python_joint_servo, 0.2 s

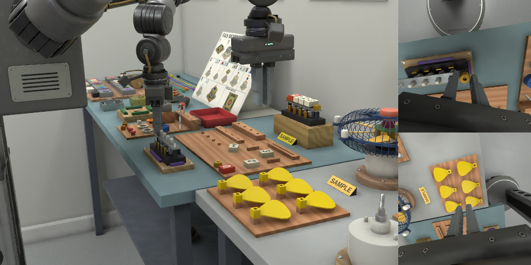R joints 134 47 -129 120 -71 22 63, 450 -350 1073, 0 0 -100, -100 -7 0, 8. L joints 102 1 -110 132 -68 -3 -160, 328 57 926, 0 0 -100, 30 95 0, 24. Torso joints 747. Base. Camera 69 -1175 1274, 28 92 -28, 95 -30 -3
right.servo_j([2.337, 0.813, -2.259, 2.093, -1.242, 0.388, 1.097])
right.gripper.move(0.008)
left.servo_j([1.781, 0.023, -1.912, 2.300, -1.180, -0.060, -2.791])
left.gripper.move(0.024)
torso.move(0.747)
base.move(0.000, 0.000, 0.000)

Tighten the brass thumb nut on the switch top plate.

right.servo_j([2.337, 0.813, -2.259, 2.094, -1.242, 0.388, 1.097])
right.gripper.move(0.009)
left.servo_j([1.789, 0.024, -1.904, 2.304, -1.181, -0.049, -2.726])
left.gripper.move(0.034)
